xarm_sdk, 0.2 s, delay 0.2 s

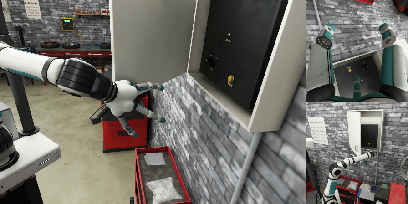R 599 282 1524, 11 80 -59, -15 60 79, 158, tips 0 -90 147, 86 -28 146, 52 73 147, -53 73 147, -85 -28 147. Camera 930 -168 1823, -48 76 -44, 83 56 5
arm.set_servo_cartesian([599.2, 282.4, 1524.3, 126.7, 10.8, 179.9])
arm.set_gripper_position(850)
arm.move_thumb(0.0, -89.9, 146.7)
arm.move_index(85.7, -28.3, 146.5)
arm.move_middle(52.4, 72.6, 146.8)
arm.move_ring(-52.8, 72.8, 146.6)
arm.move_little(-85.5, -27.9, 146.7)

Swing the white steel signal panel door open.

arm.set_servo_cartesian([523.2, 323.0, 1537.9, 132.9, 17.8, 187.0])
arm.move_thumb(0.0, -89.8, 146.7)
arm.move_index(85.5, -27.9, 146.7)
arm.move_middle(52.8, 72.7, 146.7)
